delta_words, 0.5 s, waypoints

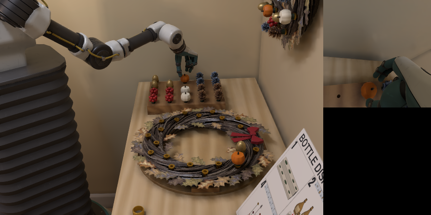R 60 665 1555, 0 100 0, 60 0 80, 45, tips 15 17 124, 24 77 125, 6 77 125, -10 41 66, -21 39 60. Base. Camera 721, -3 47 88, 100 6 0

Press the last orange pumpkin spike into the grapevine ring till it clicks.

R down 24 cw 1 close 1t500500500i500500500m500500500r500500500l500500500 B500500500
